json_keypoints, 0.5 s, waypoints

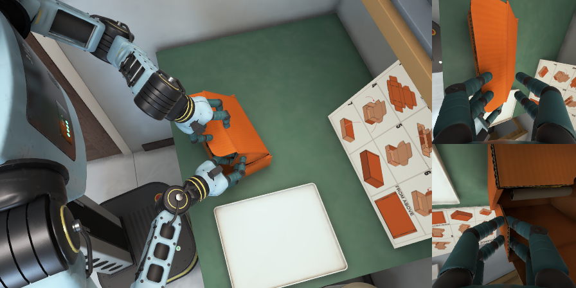R 416 -100 124, 86 29 -41, -26 96 14, 0, tips 19 -5 130, 19 8 131, -19 8 131, -19 -5 130. L 387 -21 214, 47 1 -88, 88 2 47, 37, tips 19 26 131, 19 -26 131, -19 -26 131, -19 26 131. Base. Camera 266 -381 901, 14 41 -90, 91 -40 -4
{"right": {"points": [312.9, -135.7, 174.0, 418.8, -110.1, 122.8, 413.7, -90.9, 125.6], "thumb": [18.7, -5.1, 130.2], "index": [18.6, 7.7, 131.0], "middle": [-18.6, 8.1, 130.6], "ring": [-18.6, -4.9, 130.0]}, "left": {"points": [330.7, -23.0, 319.9, 412.2, -20.7, 227.4, 362.3, -21.9, 200.7], "thumb": [18.5, 26.4, 131.3], "index": [18.6, -26.4, 131.0], "middle": [-18.6, -25.9, 131.3], "ring": [-18.6, 26.5, 131.0]}, "base": [0.0, 0.0, 0.000]}

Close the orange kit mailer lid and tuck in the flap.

{"right": {"points": [313.1, -136.2, 173.6, 419.3, -110.4, 122.8, 414.0, -91.0, 125.7], "thumb": [18.7, -4.1, 130.2], "index": [18.6, 8.7, 131.0], "middle": [-18.6, 9.1, 130.6], "ring": [-18.6, -3.8, 130.0]}, "left": {"points": [330.1, -22.7, 318.1, 411.7, -20.4, 225.7, 361.5, -21.6, 198.9], "thumb": [18.5, 26.1, 131.2], "index": [18.6, -26.8, 131.1], "middle": [-18.6, -27.2, 131.2], "ring": [-18.6, 26.5, 130.9]}, "base": [-0.2, 0.0, 0.000]}
